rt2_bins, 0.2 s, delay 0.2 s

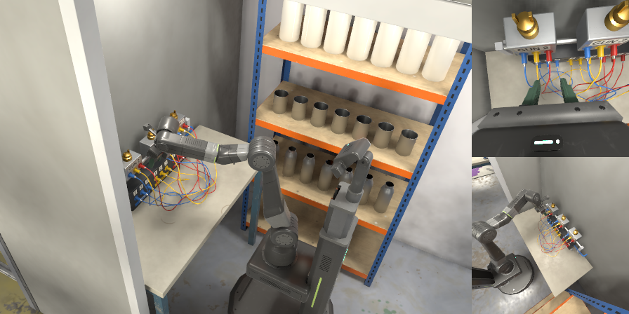R 624 135 1077, 38 0 -93, 0 -100 0, 40. Base. Camera -249 1150 2256, 33 -68 -66, -88 -47 4

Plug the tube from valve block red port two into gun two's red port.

0 114 128 135 128 128 128 161 128 128 128
